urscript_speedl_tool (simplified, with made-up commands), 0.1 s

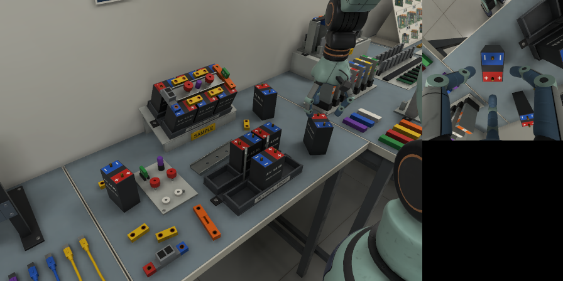R 305 451 717, 0 100 0, -89 0 45, 70, tips 0 -43 146, 37 22 146, -37 22 146. Base. Camera 584, -1 62 79, 100 1 0

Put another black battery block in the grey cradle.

speedl(in_tool([0.000, -0.002, 0.070, 0.00, 0.00, 0.00]), a=5)
rq_move(129)
set_thumb([0.000, 0.000, 0.000])
set_index([0.000, 0.000, 0.000])
set_middle([0.000, 0.000, 0.000])
set_base([0.000, 0.000, 0.00])
